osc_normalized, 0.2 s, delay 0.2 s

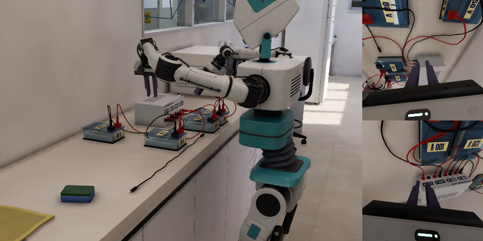R 517 -326 1059, 50 22 -83, 5 96 29, 20. L 570 63 1117, 17 -43 -89, 96 27 5, 20. Base. Camera -443 1766 1538, 44 -86 -27, -89 -45 1

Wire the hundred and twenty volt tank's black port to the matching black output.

[-0.082, 0.099, 0.096, -0.027, 0.023, -0.172, 0.68, -0.059, 0.277, -0.010, 0.145, 0.031, -0.025, 0.68, 0.000, 0.000, 0.000]
